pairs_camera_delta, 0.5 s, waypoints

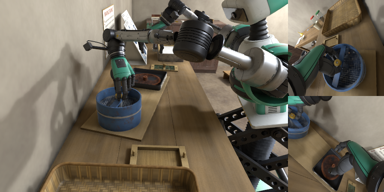R 37 -217 977, -2 88 48, -100 -2 1, 70, tips 15 4 124, 23 89 125, 7 89 125, -10 40 66, -21 39 59. L -94 -4 778, -3 88 48, -39 -45 81, 29, tips 15 -24 124, 23 -68 125, 6 -69 125, -10 -41 66, -21 -39 60. Base. Camera 486, 2 -88 -48

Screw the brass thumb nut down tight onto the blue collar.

R: position x=+1 y=+1 z=+0 rotation rx=+0.1 ry=+0.0 rz=+0.1 thumb thumb_x=+0 thumb_y=+0 thumb_z=+0 index index_x=+0 index_y=+0 index_z=+0 middle middle_x=+0 middle_y=+0 middle_z=+0 ring ring_x=+0 ring_y=+0 ring_z=-1 little little_x=+0 little_y=+0 little_z=+0 | L: position x=+0 y=-2 z=+1 rotation rx=+0.3 ry=-14.0 rz=-7.5 thumb thumb_x=+0 thumb_y=+0 thumb_z=+0 middle middle_x=+0 middle_y=+0 middle_z=+0 ring ring_x=+0 ring_y=+0 ring_z=+0 little little_x=+0 little_y=+0 little_z=+0
